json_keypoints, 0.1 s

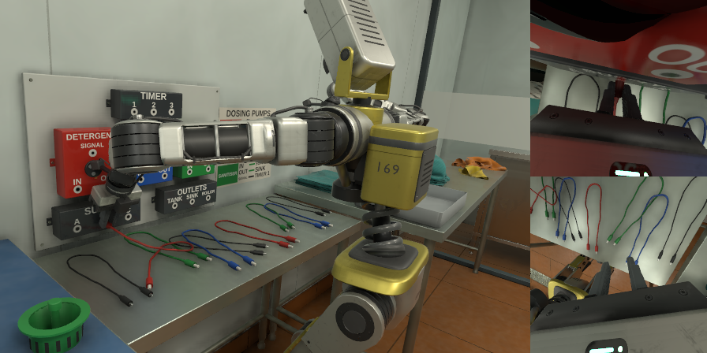R 299 -307 279, 13 34 -93, 42 -87 -26, 30. L 570 307 85, 48 -4 -88, -8 -100 0, 14. Base. Camera -265 831 460, 54 -81 -24, -82 -57 8
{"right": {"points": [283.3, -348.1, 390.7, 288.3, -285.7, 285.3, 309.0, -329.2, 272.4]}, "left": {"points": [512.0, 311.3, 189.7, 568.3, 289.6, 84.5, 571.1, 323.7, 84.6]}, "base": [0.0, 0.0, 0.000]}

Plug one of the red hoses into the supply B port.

{"right": {"points": [283.1, -348.1, 390.8, 288.1, -285.7, 285.4, 308.8, -329.2, 272.4]}, "left": {"points": [512.0, 311.4, 190.7, 567.6, 281.6, 85.5, 571.7, 331.7, 85.6]}}
